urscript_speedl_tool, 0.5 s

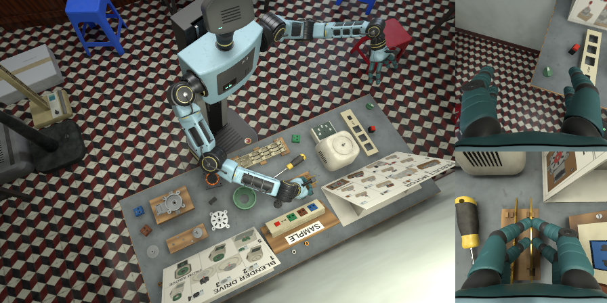R 336 1202 272, 56 79 26, 41 0 -91, 0, tips 19 -5 131, 19 8 130, -19 8 131, -19 -8 131. L 719 1086 785, 44 74 -50, -75 0 -66, 112, tips 19 66 131, 19 -66 131, -19 -66 131, -19 66 131. Base. Camera 2043, -1 94 34, 100 1 0

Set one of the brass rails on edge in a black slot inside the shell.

speedl(in_tool([-0.007, -0.185, -0.080, 0.00, 0.00, 0.00]), a=5) # right
rq_move(255) # right
set_thumb([0.000, 0.000, 0.000]) # right
set_index([0.000, 0.002, 0.002]) # right
set_middle([0.000, 0.000, 0.000]) # right
set_ring([0.000, 0.000, 0.000]) # right
speedl(in_tool([0.000, 0.000, 0.000, 0.00, 0.00, 0.00]), a=5) # left
rq_move(0) # left
set_thumb([0.000, 0.000, 0.000]) # left
set_index([0.000, 0.000, 0.000]) # left
set_middle([0.000, 0.000, 0.000]) # left
set_ring([0.000, 0.000, 0.000]) # left
set_base([0.000, 0.000, 0.000])
